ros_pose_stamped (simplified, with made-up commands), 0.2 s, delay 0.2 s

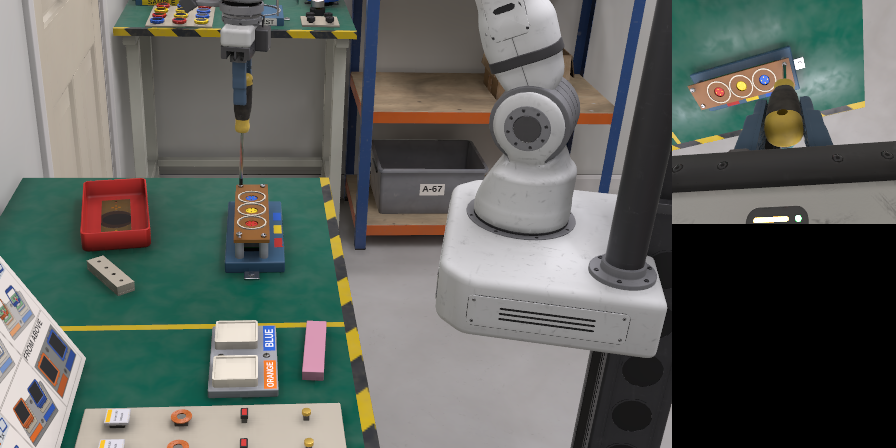R 531 -99 227, 1 0 -100, 9 -100 0, 31. Base. Camera 135 1241 691, 15 -88 -45, -98 -19 4
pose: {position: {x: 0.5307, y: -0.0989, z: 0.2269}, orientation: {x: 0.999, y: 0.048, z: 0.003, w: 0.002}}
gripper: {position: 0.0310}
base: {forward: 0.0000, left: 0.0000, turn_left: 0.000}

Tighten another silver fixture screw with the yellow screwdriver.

pose: {position: {x: 0.5306, y: -0.1012, z: 0.2317}, orientation: {x: 0.961, y: 0.276, z: 0.002, w: 0.003}}
gripper: {position: 0.0005}
